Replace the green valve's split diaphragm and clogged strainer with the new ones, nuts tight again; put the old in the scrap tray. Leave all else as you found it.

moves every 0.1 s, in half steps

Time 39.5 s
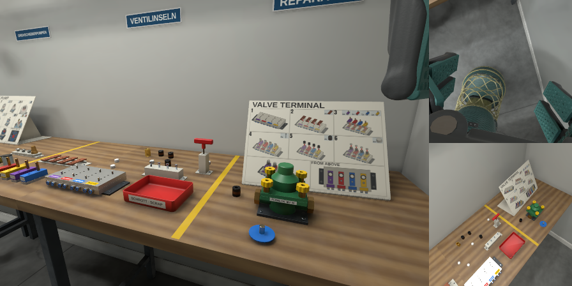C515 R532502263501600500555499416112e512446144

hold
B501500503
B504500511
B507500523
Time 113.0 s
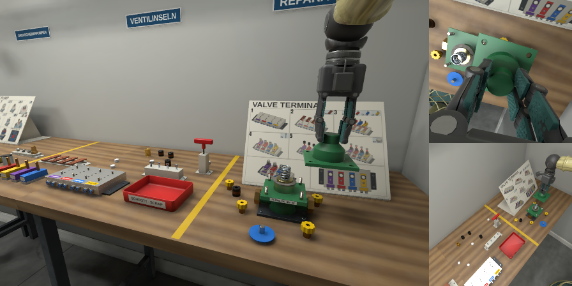C515 R569528370499600500595501468034e536456255

R597564480e552540501
R592570481e549542502
R572582487e544540505
R553590490e537536508
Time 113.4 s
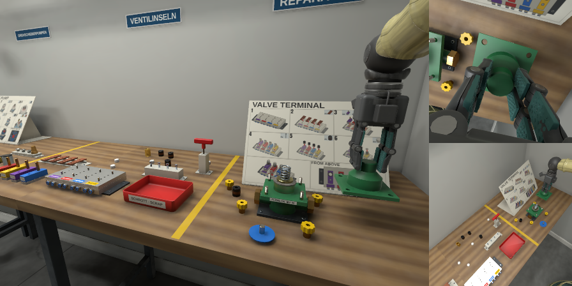C515 R589545366499600500595501468034e547466256

R529584494e526528509
R510566497e516520509
R502544497e509512504
R500528497e506508502
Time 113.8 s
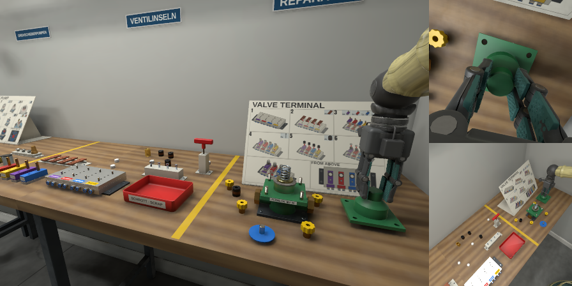C515 R594560366500600500595500468034e552471257

R497516500
R497510500
R497504500
hold
hold
R500498500
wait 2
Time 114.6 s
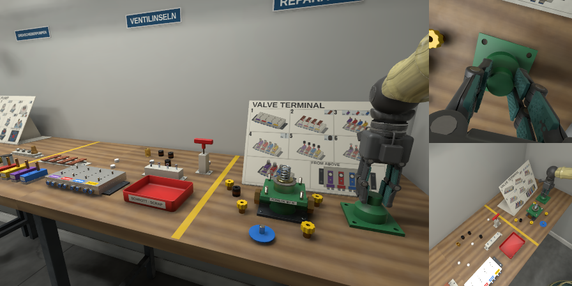C515 R594562366500600500595500468034e552471258

hold
R497500500500500500517
hold
hold
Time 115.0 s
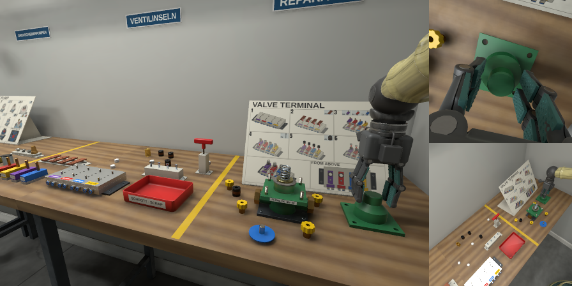C515 R594563366500600500595500468052e552471258

hold
R500498500
R500488500
R498474499
R489454502
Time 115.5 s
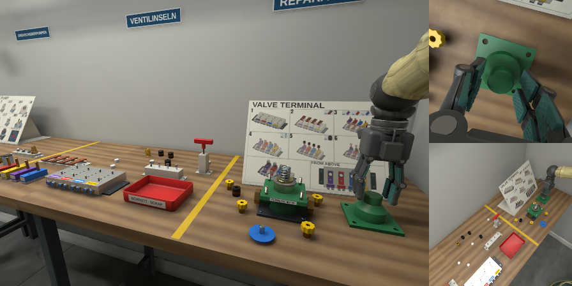C515 R594560365500600500595500468052e551471257

R475438504
R448438509
R419450514
R403458520e457464500
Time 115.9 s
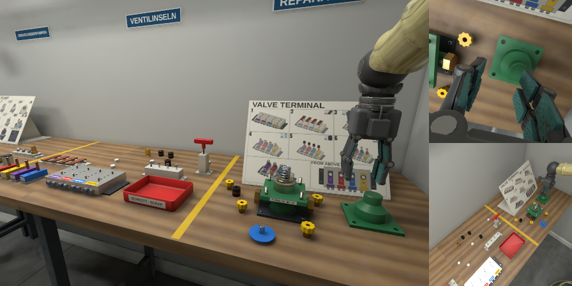C515 R583548367500600500595500468052e545464256

R396460519e453464502
R394462518e450466503
R391466518e451468506
R398474519e454474508
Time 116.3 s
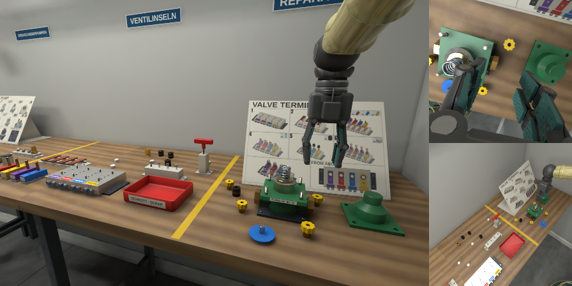C515 R560540371500600500595500468052e534456257

R411486516
R433510512
R457534508
R479552504
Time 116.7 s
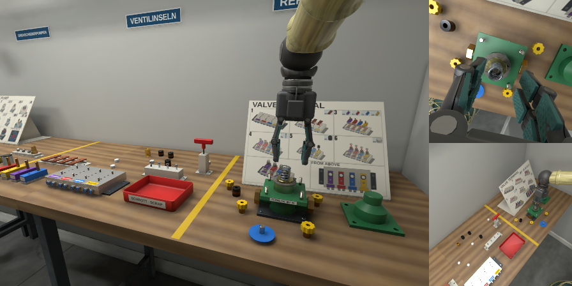C515 R545542374500600500595500468052e527453259

R493558500
R498546499
R500532500
R500520500
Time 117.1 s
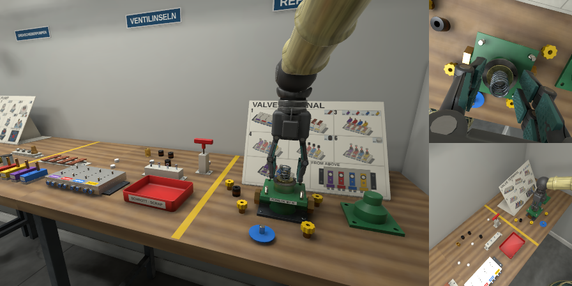C515 R544552374500600500595500468052e528455262

R500514500
hold
R498502499
hold
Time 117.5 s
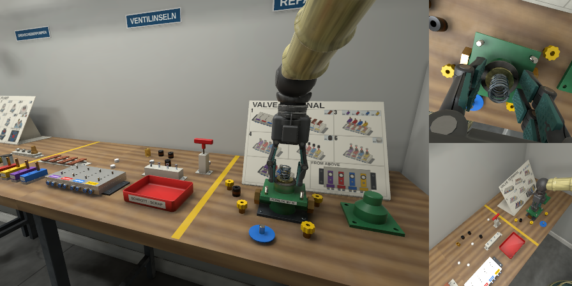C515 R544554374500600500595500468052e528455262

hold
R500500500500498500480
hold
hold
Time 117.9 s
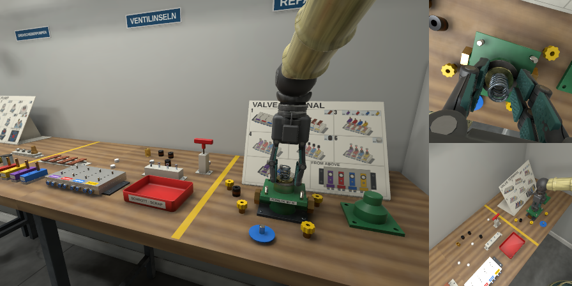C515 R544554374500600500595500468038e528455262

hold
R500502500
R500488500500500500492
R500466500e499494492
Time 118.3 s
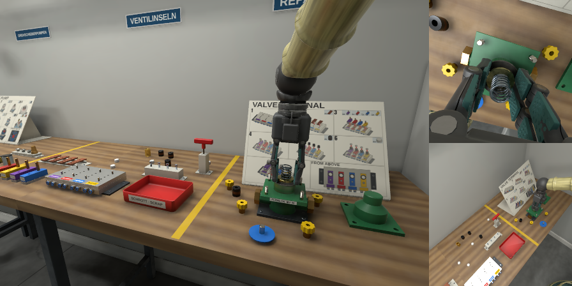C515 R544552374500600500595500468037e528455262

R509446492e502488481
R520440480e504484471
R540460460e518486459
R559494442e533490450
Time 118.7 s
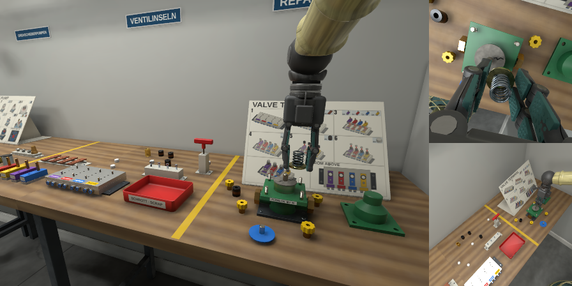C515 R550542368500600500595500468037e529452255

R570530433e543498450
R570560430e547508458
R560584440e546516469
R549596452e542522484
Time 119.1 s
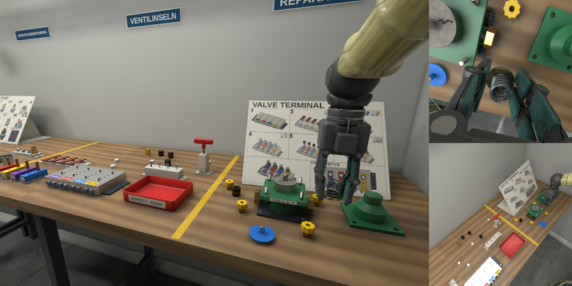C515 R565557354500600500595500468037e539454246

R534592465e533522500
R518580479e523520510
R506558492e513516512
R500540497e508512513
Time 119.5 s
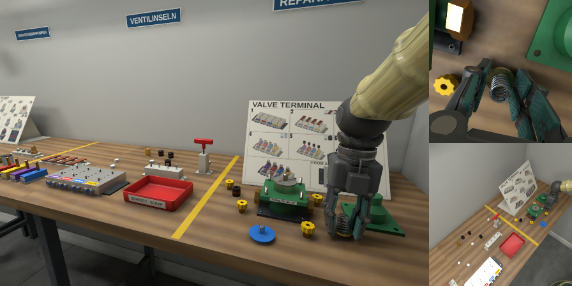C515 R569573350500600500595500468037e545458247

R500522500e504508508
R500512500e501506506
R498506499e500502503
Re502502501
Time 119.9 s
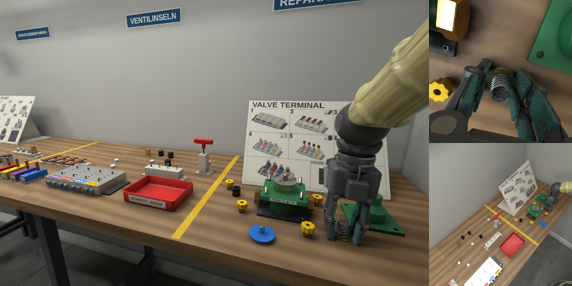C515 R569575350500600500595500468037e546459248

hold
hold
R500500500500500500500
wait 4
R499500502500500500515
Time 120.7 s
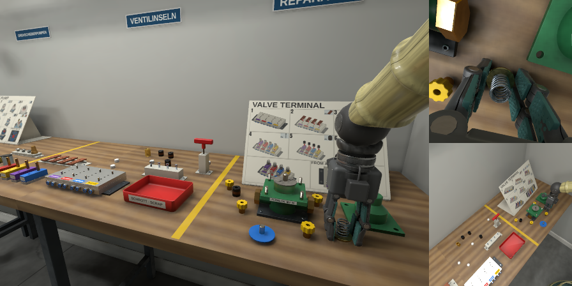C515 R569575350500600500595500468037e546459247

hold
hold
hold
R498488499
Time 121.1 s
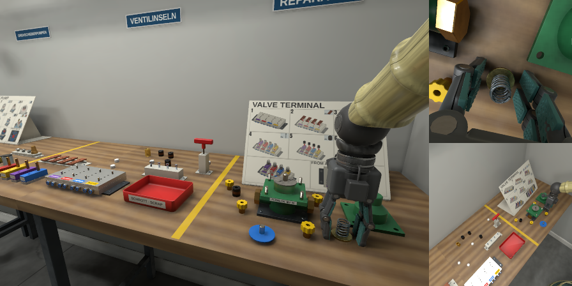C515 R569575350500600500595500468052e546459248

R498470499
R496446502
R494422508
R482410524497500500493
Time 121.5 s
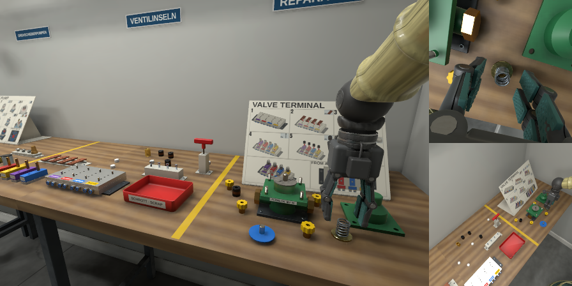C515 R568562351500600500595500468052e543456245

R462412544e468484516
R445424566500500500489e462492534
R434434578e454496551
R432454581500500500494e456504559
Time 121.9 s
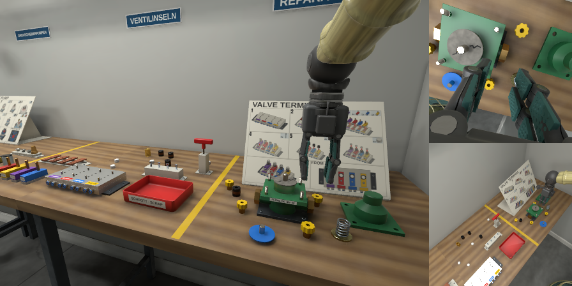C515 R555545366500600500595500468035e534453251

R434478578e460510563
R449506562e472514554
R466528539e487516538
R483536520
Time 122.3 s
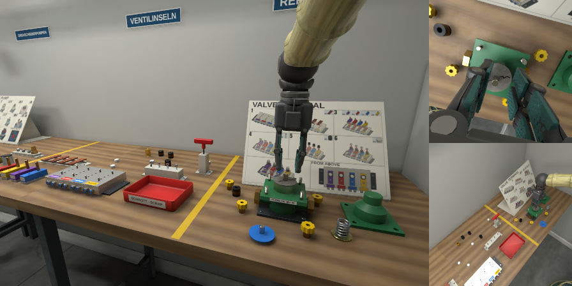C515 R545548377500600499595500468032e528456263

R494536505
R498526499500500500497
R498516499
R500508500
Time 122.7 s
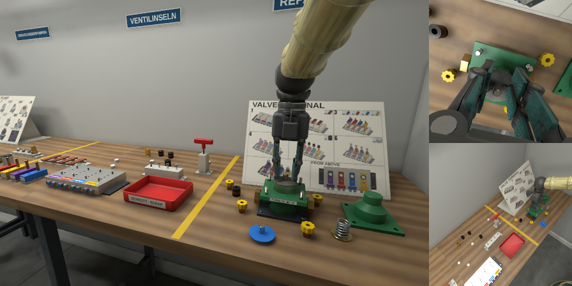C515 R545553378500600499595500469029e528457265

hold
hold
hold
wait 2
R500498500500500500480
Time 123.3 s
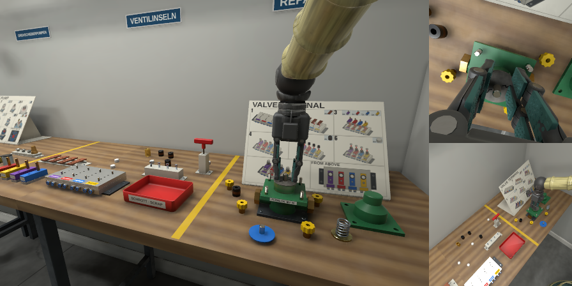C515 R545553378500600499595500469029e528458265

hold
hold
hold
R498500499500500500496
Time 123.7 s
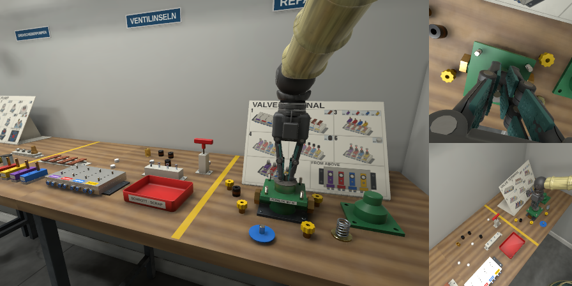C515 R545553378500600499595500469011e528458265

hold
R497490500
R497474500503500500500
R485464504
